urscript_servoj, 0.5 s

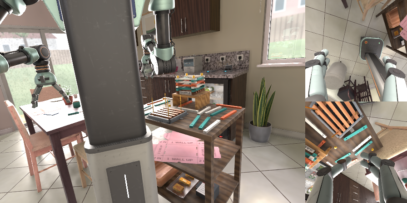R joints 10 4 113 5 -110 -83, 487 -252 265, 21 1 -98, 8 100 2, 21, tips 0 -20 146, 12 18 146, -12 18 146. L joints -29 35 138 31 -102 116, 259 300 221, 0 0 -100, 0 -100 0, 126, tips 0 75 145, 12 -74 147, -12 -74 147. Torso joints 930. Base. Camera -626 -9 385, 94 -21 -26, -24 -97 -9
servoj([0.1699, 0.0733, 1.9695, 0.0853, -1.9208, -1.4516]) # right
rq_move(212) # right
set_thumb([0.000, -0.020, 0.146]) # right
set_index([0.012, 0.018, 0.146]) # right
set_middle([-0.012, 0.018, 0.146]) # right
servoj([-0.5068, 0.6193, 2.4067, 0.5455, -1.7765, 2.0279]) # left
rq_move(0) # left
set_thumb([0.000, 0.075, 0.145]) # left
set_index([0.012, -0.074, 0.147]) # left
set_middle([-0.012, -0.074, 0.147]) # left
set_torso([0.930])
set_base([0.000, 0.000, 0.0000])

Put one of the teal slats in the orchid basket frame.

servoj([-0.1218, 0.3104, 2.0466, 0.3094, -1.7641, -1.0895]) # right
set_thumb([0.000, -0.020, 0.145]) # right
servoj([-0.5042, 0.6167, 2.4051, 0.5440, -1.7789, 2.0255]) # left
set_base([0.000, 0.000, -0.0001])
